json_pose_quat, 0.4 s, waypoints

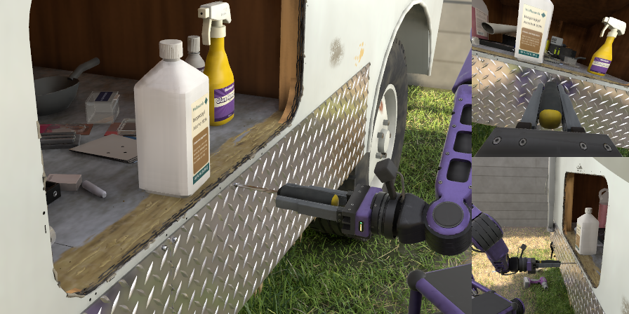R 364 354 -23, 71 71 0, 70 -70 15, 28. Camera -585 794 461, 87 -32 -37, -35 -94 0
{"arm": {"position": [0.364, 0.354, -0.023], "rotation": [0.222, -0.632, -0.317, -0.672], "gripper": 0.028}}

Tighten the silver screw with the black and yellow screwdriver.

{"arm": {"position": [0.367, 0.358, -0.021], "rotation": [0.231, -0.636, -0.307, -0.669], "gripper": 0.000}}
